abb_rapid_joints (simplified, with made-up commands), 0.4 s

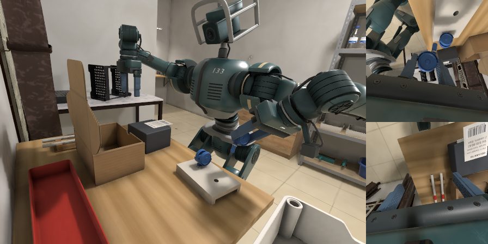R joints 118 46 -94 114 -66 97 -112, 380 -170 176, 0 0 -100, 0 100 0, 110. L joints 105 104 -95 125 -45 82 86, 280 294 126, 0 -72 -69, 89 -31 32, 42. Torso joints 259. Base. Camera 693 504 296, -64 -70 -31, -75 66 8
T_ROB_R: MoveAbsJ [118.1,46.2,-94.4,113.7,-65.9,96.6,-111.8], v10, fine, tool0;
T_ROB_R: g_MoveTo 110.0;
T_ROB_L: MoveAbsJ [105.1,103.6,-95.3,125.1,-45.0,81.6,85.8], v10, fine, tool0;
T_ROB_L: g_MoveTo 42.2;
Set_torso [259.3];
Set_base [0.0,0.0,0.0];

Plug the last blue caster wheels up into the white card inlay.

T_ROB_R: MoveAbsJ [118.3,46.1,-94.3,113.4,-65.5,96.9,-111.9], v10, fine, tool0;
T_ROB_L: MoveAbsJ [97.3,87.7,-96.9,107.7,-40.7,79.9,97.6], v200, fine, tool0;
T_ROB_L: g_MoveTo 39.2;
Set_torso [256.8];
Set_base [0.0,-0.1,0.0];
